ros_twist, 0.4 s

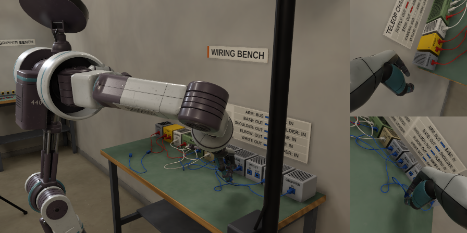R 593 -374 99, 14 -17 -98, 95 31 8, 1, tips 21 44 153, 24 75 155, 9 56 79. L 757 581 203, 21 32 -92, -83 56 0, 14, tips 21 -34 153, 23 -83 155, 9 -54 93. Base. Camera -370 -1276 739, 58 77 -27, 80 -60 -2

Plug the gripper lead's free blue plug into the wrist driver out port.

right_twist: {linear: {x: 0.097, y: 0.001, z: -0.003}, angular: {x: -0.31, y: -0.45, z: 1.05}}
right_gripper: {position: 0.000}
right_thumb: {thumb_x: 0.000, thumb_y: 0.000, thumb_z: 0.000}
right_index: {index_x: 0.000, index_y: 0.000, index_z: 0.000}
right_middle: {middle_x: 0.000, middle_y: 0.000, middle_z: 0.000}
left_twist: {linear: {x: 0.000, y: 0.000, z: 0.000}, angular: {x: 0.00, y: 0.00, z: 0.00}}
left_gripper: {position: 0.014}
left_thumb: {thumb_x: 0.000, thumb_y: 0.000, thumb_z: 0.000}
left_index: {index_x: 0.000, index_y: 0.000, index_z: 0.000}
left_middle: {middle_x: 0.000, middle_y: 0.000, middle_z: 0.000}
cmd_vel: {linear: {x: 0.000, y: 0.000}, angular: {z: 0.000}}
